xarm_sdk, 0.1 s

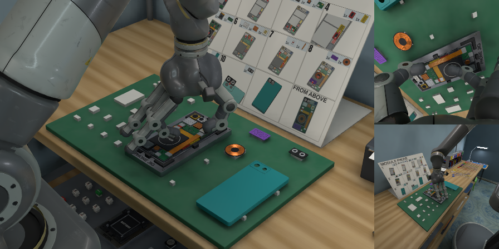R 521 198 47, -1 0 -100, -92 39 1, 44, tips 0 -35 158, 30 125 157, 0 33 160, -30 122 160. Base. Camera -72 -533 692, 52 65 -55, 77 -63 -2
arm.set_servo_cartesian([521.3, 197.6, 46.7, 179.3, -0.2, -113.2])
arm.set_gripper_position(246)
arm.move_thumb(0.0, -34.7, 157.7)
arm.move_index(30.3, 124.6, 157.0)
arm.move_middle(0.0, 32.6, 160.1)
arm.move_ring(-30.3, 121.9, 159.6)
base.move(0.0, 0.0, 0.0)

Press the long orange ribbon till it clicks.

arm.set_servo_cartesian([524.9, 197.3, 45.6, 178.8, 0.0, -100.7])
arm.move_thumb(0.0, -35.2, 157.7)
arm.move_index(30.3, 124.4, 157.3)
arm.move_middle(0.0, 32.7, 160.0)
arm.move_ring(-30.3, 124.6, 156.7)
base.move(-0.1, 0.0, 0.0)
